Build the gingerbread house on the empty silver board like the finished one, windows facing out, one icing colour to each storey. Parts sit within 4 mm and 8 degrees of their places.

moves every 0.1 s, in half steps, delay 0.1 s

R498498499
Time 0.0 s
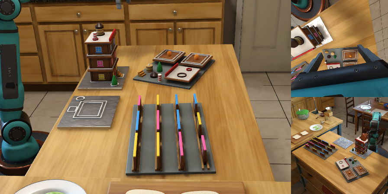C528 R466619707500600500530500595110

B503496500
B511488500
B522475500
B533465500
B539458501
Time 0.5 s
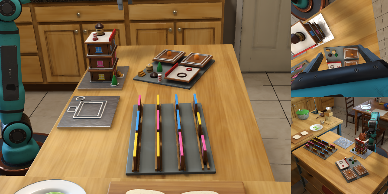C528 R471619697500600500530500595110

B540456501
B537459501
B530467500
B520478500
hold
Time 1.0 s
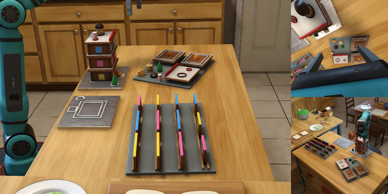C528 R481619675500600500530500595110

hold
hold
hold
hold
hold
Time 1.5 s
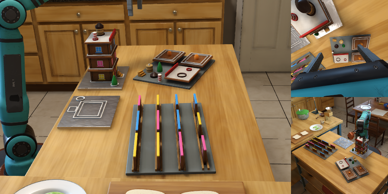C528 R481619675500600500530500595110

hold
R498500499500500500460
R503512497500500500460
R513530496500500500460
R527558492500500500461
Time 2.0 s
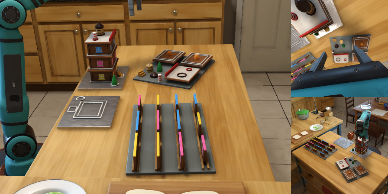C528 R482621674500600500530500595066

R539586490
R551614489
R561634488
R567646486
R566648484
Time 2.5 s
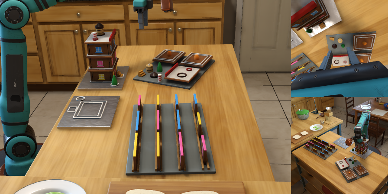C528 R492642673499600500530500595045

R562644485
R557634487
R549616489
R539598490
R527574492
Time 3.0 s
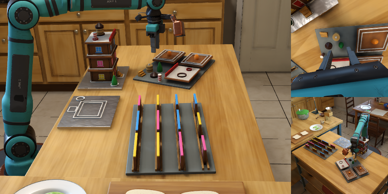C528 R503668671499600500530500595045

R517552495
R510534497
R504518499
R499508498
hold
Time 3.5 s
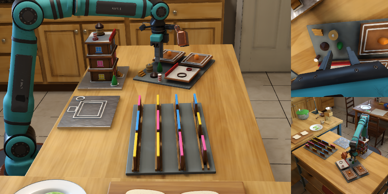C528 R506675670499600500530500595045

R498498499
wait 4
R495494497
hold
hold
hold
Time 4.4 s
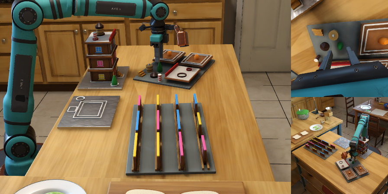C528 R505675670500600500530500595045

hold
R498510499
R498526501
R498544501
R498554501
R498552499
R498544499
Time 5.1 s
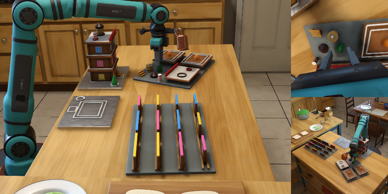C528 R505682670500600500530500595045

R498532499
R498518499501500498500
hold
R498502499
hold
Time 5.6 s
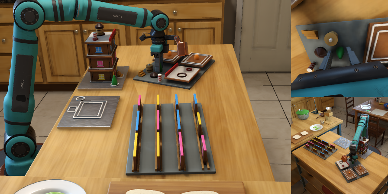C528 R505687670500600500530500595045

hold
hold
hold
R498496499500500500479
hold
hold
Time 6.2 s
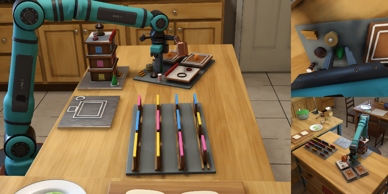C528 R505687670500600500530500595025

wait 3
R498482499
R496462499
R493426496
R484396490
R470370478
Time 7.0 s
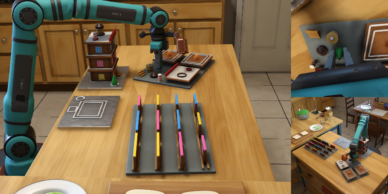C528 R505679670500600500530500595025

R454358464
R432358447
R411368433
R392388420
R378406409
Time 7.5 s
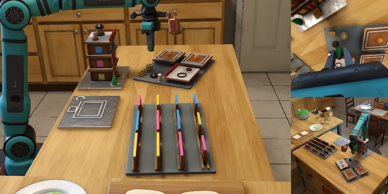C528 R493654660501600501530499595025

R370428401
R364444395
R359462392
R356472391
R354484390
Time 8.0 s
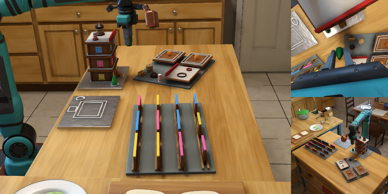C528 R468644640501600501530499595025

R354490390
R354496390
R354502392
R359518394
R367540400
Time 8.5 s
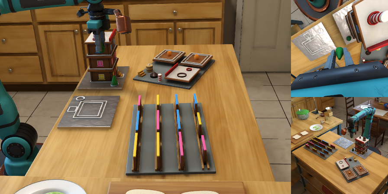C528 R441643619501600501530499595025

R383578412
R403610429
R430636448
R452646464
R470638478
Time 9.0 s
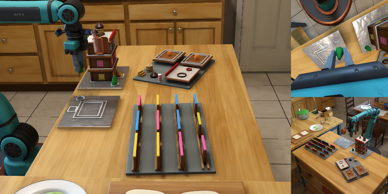C528 R423663606500600501530499595025

R481620487
R489592493
R495566497
R498542499
R498524501
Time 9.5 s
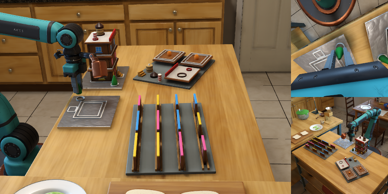C528 R421681604500600500530500595025

R498512501
hold
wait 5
R501498502
hold
R501500502
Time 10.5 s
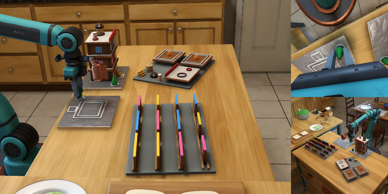C528 R421683604500600500530500595025

hold
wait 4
R500500500
R500504500
R500510500498500501500
R500514500
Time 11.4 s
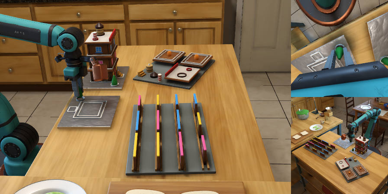C528 R421684604500600500530500595025

R501514502
R500514500
R500512500
hold
hold
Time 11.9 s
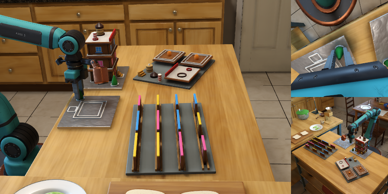C528 R422687604500600500530500595025

R498502501
hold
hold
R498500501500500500526
hold
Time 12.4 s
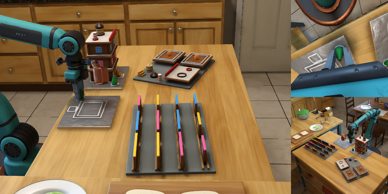C528 R422687604500600500530500595029

hold
hold
hold
hold
R498480501
R500456500
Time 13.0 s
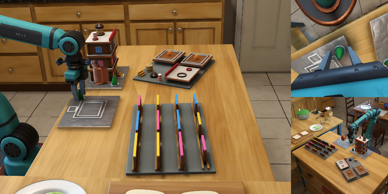C528 R422687604500600500530500595051

R503416503500502500500
R512384507
R530358516500506500500
R550348529500510500500
R583360546500514500500
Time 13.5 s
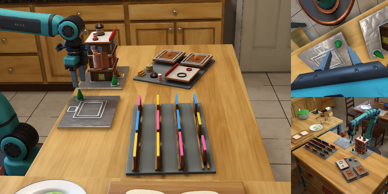C528 R425666606500600499533500595051

R613384562501516502500
R640424575501516502500
R655458585502518501500
R661486591502518499500
R659502598502518499500
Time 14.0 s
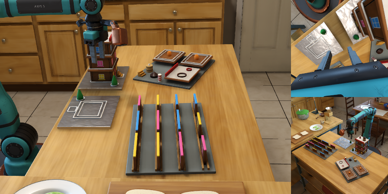C528 R450651619500600500543501590051

R655514606501516498500
R647524614501516498500
R633540627501518498500
R612556635500518500500
R583580636500516500500
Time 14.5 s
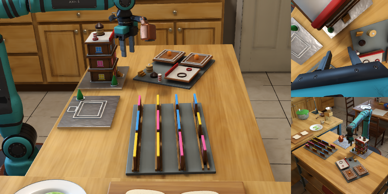C528 R477656641500600500553500585051

R553598628502514499500
R528608600502510499500
R513606571
R504590541502504499500
R502572520
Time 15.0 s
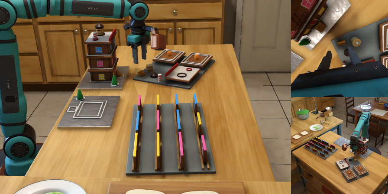C528 R484675660500600499558501581051

R498546509
R498528501
R498512499
hold
hold
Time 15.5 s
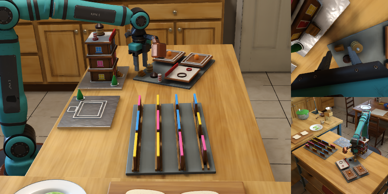C528 R484681661500600500559500581051

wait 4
R497496497
hold
hold
R496510499
R496522501
R496532501
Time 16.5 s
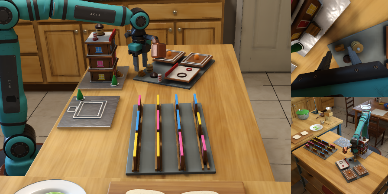C528 R484682660500600500559500581051

R498532499
R499524498
R499516498
hold
hold
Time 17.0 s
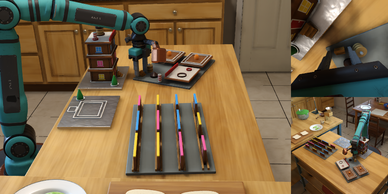C528 R484687660500600500559500581051

hold
hold
R498498499500500500479
hold
hold
hold
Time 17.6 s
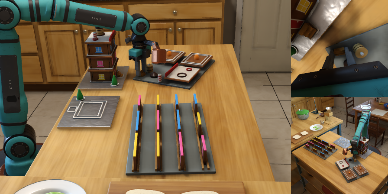C528 R484688660500600500559500581032

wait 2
R498480499
R498460499499502498500
R495424497499506498500
R492392494500516500500
R488358487500534500500
R481340479500554500500
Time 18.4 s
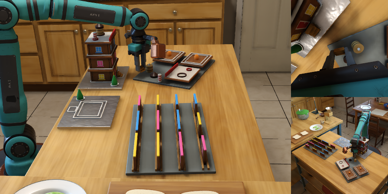C528 R484677660500600500562500578032

R468334464500574500500
R455342449500588500500
R436368425500596500500
R419400405500598500500
R401438388500598500500
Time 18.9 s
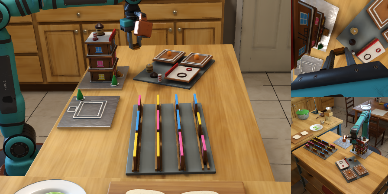C528 R477648652500600500592500538032

R392468378500600500500
R388488371501600502500
R387498369499602502500
R387506367499602502500
R385512368498602501500
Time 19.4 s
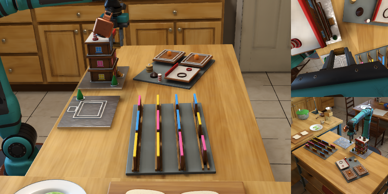C528 R458643628500600501596500473032

R385520368498602501500
R385528370498602501500
R388542373498602501500
R391556376498602501500
R398574383499600502500
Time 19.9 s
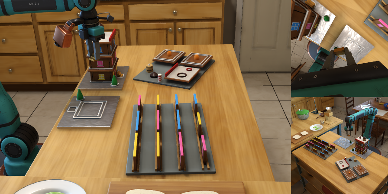C528 R437647603501600501559500419032

R404592391499598502500
R420612407499588502500
R434626426498574501500
R453628447498552501500
R469618466498534501500
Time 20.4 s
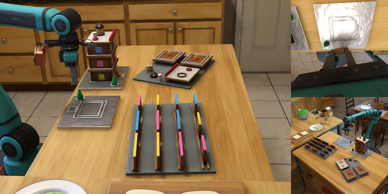C528 R421666584500600501503501400032

R482594481
R489570491
R494544495
R498526499
hold
